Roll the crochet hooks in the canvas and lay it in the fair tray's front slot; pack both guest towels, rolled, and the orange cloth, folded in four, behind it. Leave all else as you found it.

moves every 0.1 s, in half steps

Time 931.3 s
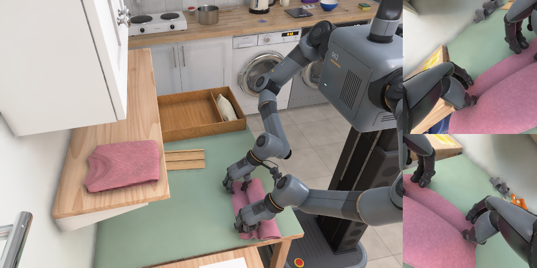C539 R525713426500600498401499484024t517528623i525568625m506569624r487540564e563658521 L530713386499600501599501515026t517472623i526429625m506429624r487460565e599609334

Rt500496500i500502500m500502500r500500502 Lt500505500r500500502
R500504500t500494500i500503500m500503500r500500502 L500504500t500507500m500499500
Rt500494500i500504500
Rt500494500m500503500r500500501 Lt500505500m500498500
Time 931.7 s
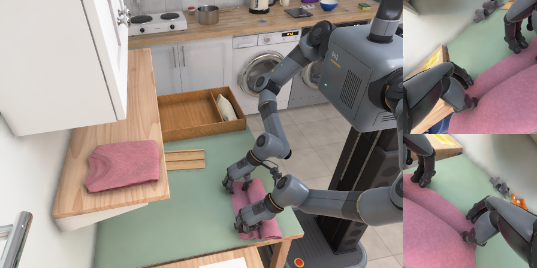C539 R525713426500600498401499484031t517523623i526571625m506571624r487540566e563658521 L530713386499600501599501516032t517477623i526428625m506429624r487460566e599609334

Rt500499500i500501500m500501500 L500506500t500501501i500502500m500501501
R498504500t500505500i500497500m500498500 Lt500494500m500502500
Rt501512498i499494499m500495499r500500497 L500504500t501486498i500506499m500505499r500500497
R498506500t501518496i499491498m500492498 Lt502480495i499509498m500508497
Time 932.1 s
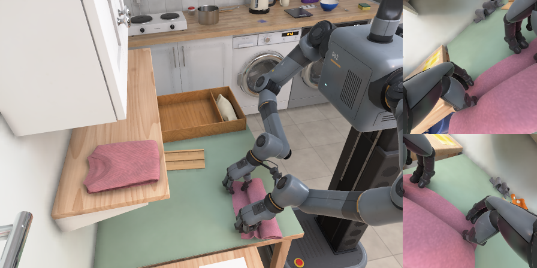C539 R524713426500600498401499484021t517530622i525567624m506568623r487540565e563658521 L530713386499600501599501516020t517469622i525432624m506432623r487460565e599609334

Rt501517495i499491498m500492498r500500497 Li499509498m500508498r500500497
Rt501512497m500494499r500500497 Lt501490497i499506499m500506499r500500497
Rt500505499r500500497 Lt500497500m500504500r500500497
Rt500499501i500499500m500498500r500500497 L500504500t499500501i500501501m500502500r500500497
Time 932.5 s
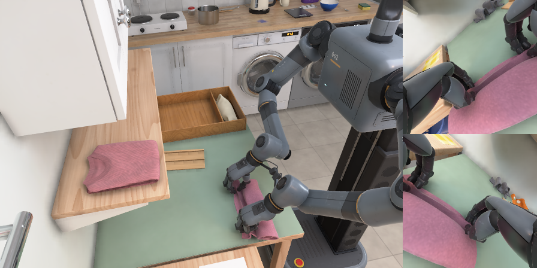C539 R524714426500600498401499484005t518541620i525561623m506564623r487540561e563658521 L530714386499600501599501516008t518462621i525438623m506436623r487460561e599610334

Rt499497502i500500501r500500497 Lt499502501i500500501m500502500r500500497
Rt499495502m500499501 Lt499502501
R500506500t499495502m500500501r500501498 Lt499502501i500499501m500501501r500499499
Rr500502500 Lt499503501i500498501
Rt500497501r500501501 Lr500499501
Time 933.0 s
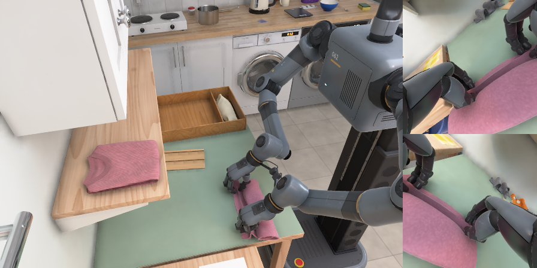C539 R524714426499600498401499484009t517537622i525561624m506563624r487542558e563658521 L530713386499600501599501515011t518465622i525439624m506437624r487459559e599610334

Rt500496501i500502500r500500503 Lt499503500r500500503
R498506500t499495502i500501501m500499501r500498508 L498504500t499504501r500501508
Rt500499501m500500501 Lt500500501i500499500r500501506
Rt500505499i500499500m500498499r500500502 Lt500495499i500502499m500502499r500500502
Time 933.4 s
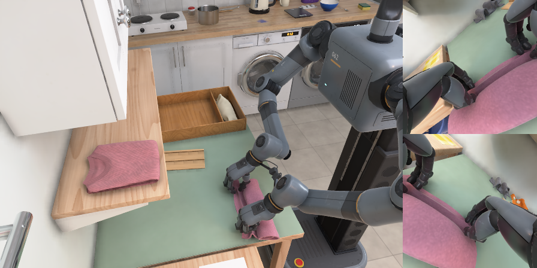C539 R524713426500600498401499484010t517535623i525561624m506562624r487540566e563658521 L530713386499600501599501516012t517466623i525439624m506437624r487460565e598610334

R500504502t501509497i500497499m500496498r500500497 Lt501490497i500504499m500504498r500500497
Ri500496499 Lt501488496i500505499m500505498
Rt501512496i500494498m500493498r500500497 Lt502486495i499506498m500507498r500500497
R498504500t501513495i499494498r500500497 L500504500t501486495r500500497
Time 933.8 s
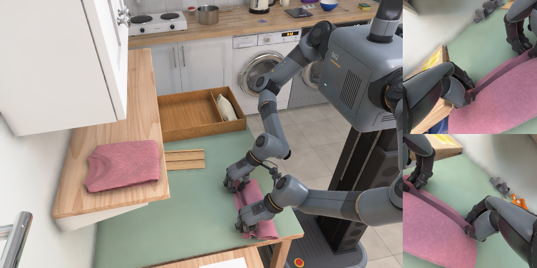C539 R524714426500600498401500484003t518540622i525559623m506561623r487540562e563658521 L530714386499600501599501515006t518462622i525441623m506438623r487460562e598610334

Li500506498
R498506500i500494498m500493497r500500497 L498504500m500508497r500500497
hold
R498504500r500501498 Lr500499498
L498506498t501486495
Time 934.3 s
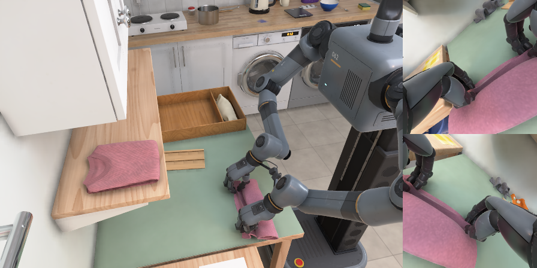C539 R524714426500600498401499484003t518540621i525559623m506560624r487541558e563658521 L530714386499600501599501516006t517462622i525442623m506438623r487459558e598610334

Rr500501499 Lr500499499
Rt501513495r500501499 L500504500r500499499
Rr500501499 Lr500499499
Rr500501499 Lr500499499
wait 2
R496502500 L498502500
R496500500 L498500500500500502500
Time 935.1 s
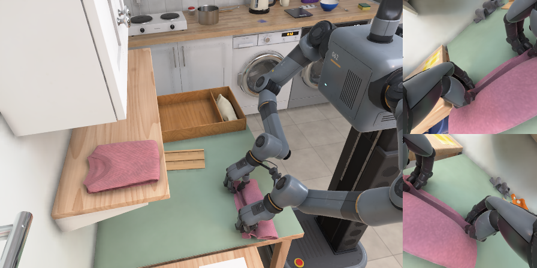C539 R524714426500600498401500484003t517540621i525559623m506560624r486543556e563658521 L530713386499600501599501516005t517462622i525442623m506438623r486457556e598610334

R494496503498500502500 L496496500
R492492503 L494490501500500502500
R492486503498500504500i499493498m500495498 L492484503500500504500
R490480503 L492480503501498506500
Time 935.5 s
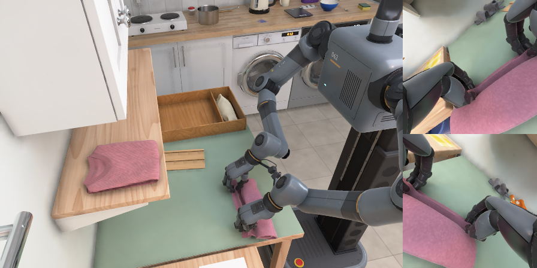C539 R522712427498600497401498484000t517541621i525559623m506558623r486543556e563658522 L529712386497600501599503516005t518462622i525442623m506438623r486457556e599609334

R490476503498500504500 L492476501501498506500
R488472503499498506500m500495498 L490472503501500506500
R486468505499498506500 L488470505501500506500
R484466506497500506500 L486468503501498506500
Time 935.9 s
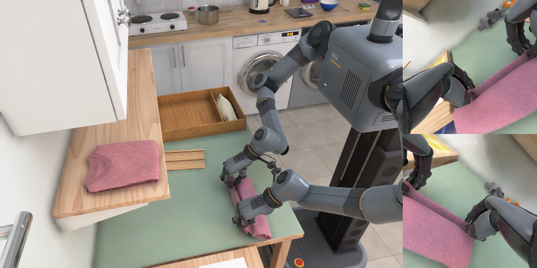C539 R520706427494600496402494483000t517541621i525559624m506557623r486543556e562656523 L526706387492600502598507516005t518462622i525442623m506438623r486457556e600607333

R484466506497500506500 L486464503499498506500
R484464506499498508500e487486509 L486464505499500508500
R483460508499498510500e485484512 L486462505499500508500
R481458508499500510500 L484458506499500510500
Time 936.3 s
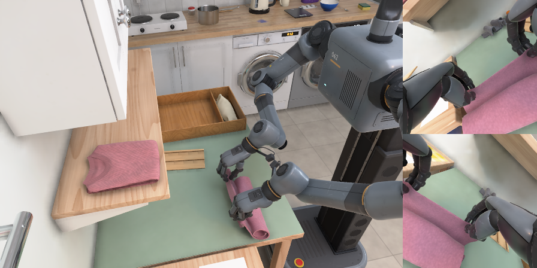C539 R516698429488599494402487483000t517541621i525559624m506557623r486543556e559654526 L523698388487599501598513517005t518462622i525442623m506438623r486457556e601605333

R481456508499500510500 L481454508497500510500e496482500
R479454510497500510500 L481454510497498510500e492484501
R477450512497500510500 L479452510499498510500e496484500
R477448510499498510500 L479448510499500510500
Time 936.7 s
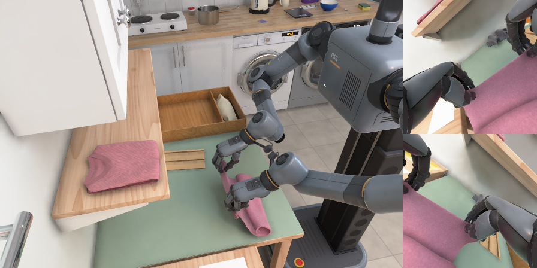C539 R511687431480598493404479483000t517542621i525559624m506557623r486543556e557651528 L518687390479598500596521518005t518462622i525442623m506438623r486457556e601601333

R477446510499498510500 L479446508497500510500
R477448510497500510500 L479448508497500510500
R477448508497500510500e487480509 L479446508499500512500i500506498
R479448508499500512500e485480508 L481448506499498510500
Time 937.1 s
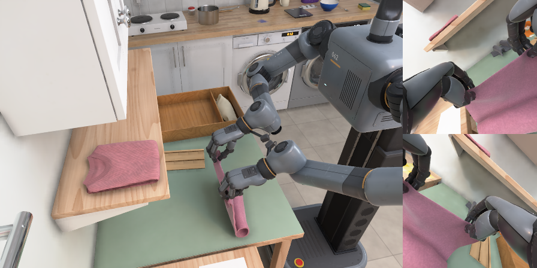C539 R506675432473596491406472483000t517542621i525559624m506557623r486543556e555647531 L513675392471596498594529517005t518462622i525442623m506438623r486457556e601598333

R481448506499500512500e486482505 L482448504497498510500
R482450504497500512500 L484450502497500512500
R484450504497500512500 L484452502497500514500
R484450504497500512500t501512496 L484452502497500514500
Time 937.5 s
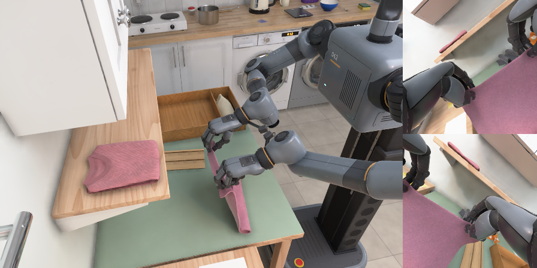C539 R501664433464593490409463483000t517542621i525559624m506558623r486543556e553644532 L509664393462592497591538517002t518460621i525442623m506442622r486457556e602595333

R484452502497500514500 L486450501497500512500
R484452502497500514500 L486450501497500512500e502484502
R486450503497500514500i499491497m500494497 L486452501497500514500m500505498e500482502
R486450503497500514500t501512495 L486452501497500514500
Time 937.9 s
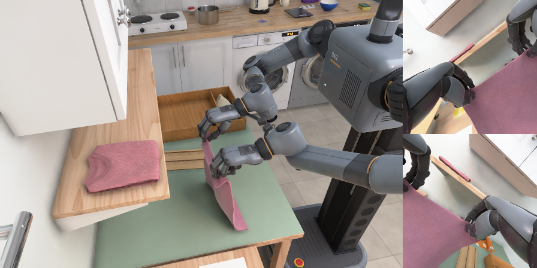C539 R498653434454588488413453484000t518543621i525560624m506558623r486543556e551641532 L506653393453588495587547517002t518460621i525441623m506441622r486457556e602592333

R488452501497500512500e488482501 L486452499497500514500
R488452501497500512500e486482501 L486452499497500514500
R488456501499500512500 L490456499497500512500
R490462501499500512500 L490462499497500510500
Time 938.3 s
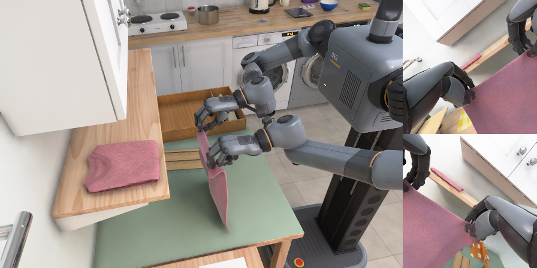C539 R495643434446583486418445484000t518543621i525560624m506558623r486543556e548638533 L503642393444583493581556516002t518460621i525441623m506442623r486457556e603591333

R492468499497500510500 L492468499499500508500
R494476501499500506500 L494474499499500508500t501488496m500505498
R496482500498500504500 L496482498499500506500
R498486500498500504500 L498488498498500504500i499508498
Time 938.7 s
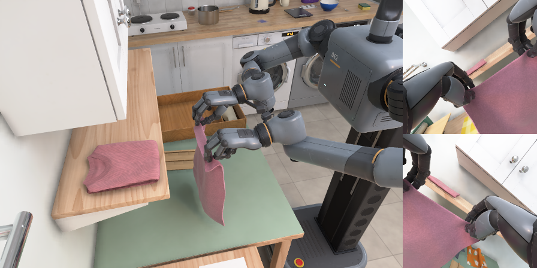C539 R493637434442580485421440485000t518543621i525560624m506558623r486543556e547636532 L501637393440580492578561515002t518460621i525441624m506441623r486457556e604590332

R498492500 L498492500m500506498
Lt501487495
Li499509497m500506498
hold
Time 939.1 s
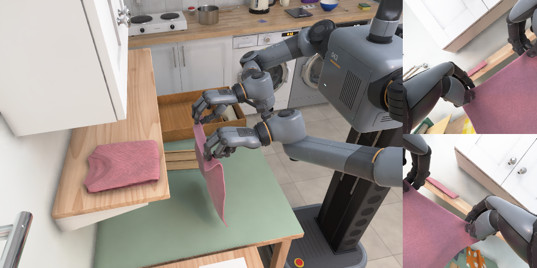C539 R493636434441579485422439485000t518543621i525560624m506558623r486543556e547636532 L500636393439579492578561515002t518460622i525441624m506442623r486457556e604590332

Lm500506497
hold
hold
hold
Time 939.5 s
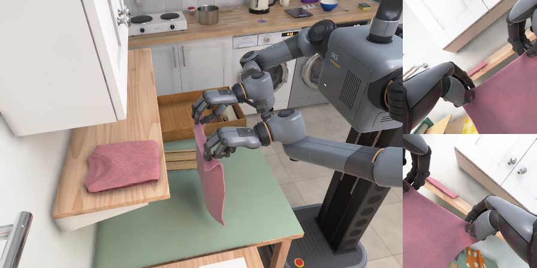C539 R493636434441579485422439485000t518543621i525560624m506558623r486543556e547636532 L500636393439579492578561515002t518460622i525441624m506442623r486457556e604590332

hold
hold
hold
hold
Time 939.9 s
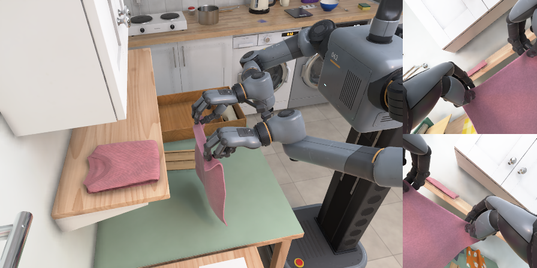C539 R493636434441579485422439485000t518543621i525560624m506558623r486543556e547636532 L500636393439579492578561515002t518460622i525441624m506442623r486457556e604590332

hold
hold
hold
hold
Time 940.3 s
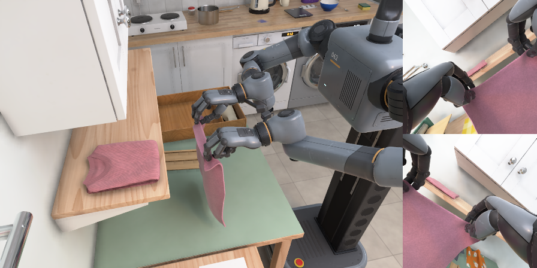C539 R493636434441579485422439485000t518543621i525560624m506558623r486543556e547636532 L500636393439579492578561515002t518460622i525441624m506442623r486457556e604590332

hold
hold
hold
hold
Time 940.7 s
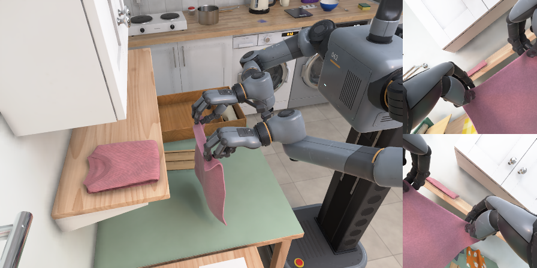C539 R493636434441579485422439485000t518543621i525560624m506558623r486543556e547636532 L500636393439579492578561515002t518460622i525441624m506442623r486457556e604590332

hold
hold
hold
hold
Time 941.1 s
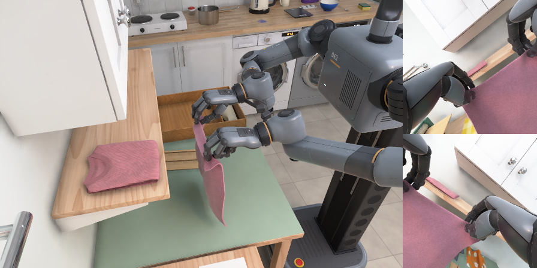C539 R493636434441579485422439485000t518543621i525560624m506558623r486543556e547636532 L500636393439579492578561515002t518460622i525441624m506442623r486457556e604590332

hold
hold
hold
hold
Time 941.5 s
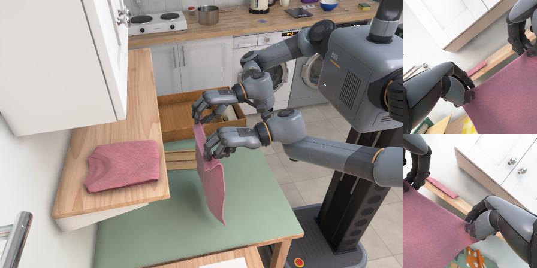C539 R493636434441579485422439485000t518543621i525560624m506558623r486543556e547636532 L500636393439579492578561515002t518460622i525441624m506442623r486457556e604590332

hold
hold
hold
hold
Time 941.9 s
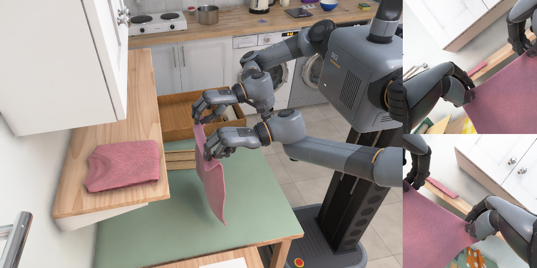C539 R493636434441579485422439485000t518543621i525560624m506558623r486543556e547636532 L500636393439579492578561515002t518460622i525441624m506442623r486457556e604590332

hold
hold
hold
hold
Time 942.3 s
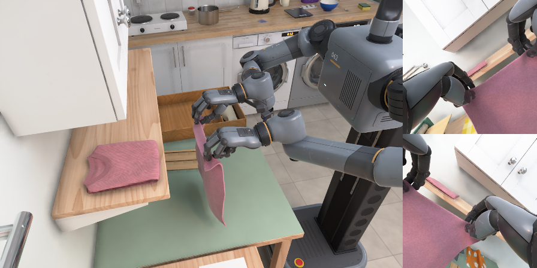C539 R493636434441579485422439485000t518543621i525560624m506558623r486543556e547636532 L500636393439579492578561515002t518460622i525441624m506442623r486457556e604590332

hold
hold
hold
hold
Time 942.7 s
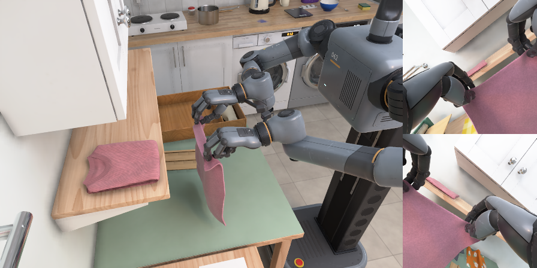C539 R493636434441579485422439485000t518543621i525560624m506558623r486543556e547636532 L500636393439579492578561515002t518460622i525441624m506442623r486457556e604590332

hold
hold
hold
hold
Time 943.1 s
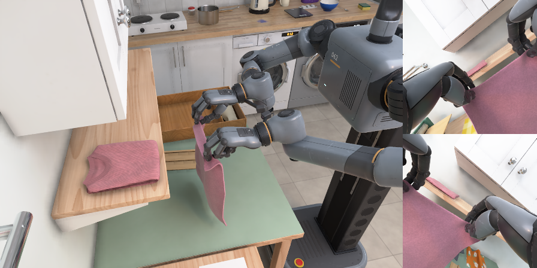C539 R493636434441579485422439485000t518543621i525560624m506558623r486543556e547636532 L500636393439579492578561515002t518460622i525441624m506442623r486457556e604590332

hold
hold
hold
hold
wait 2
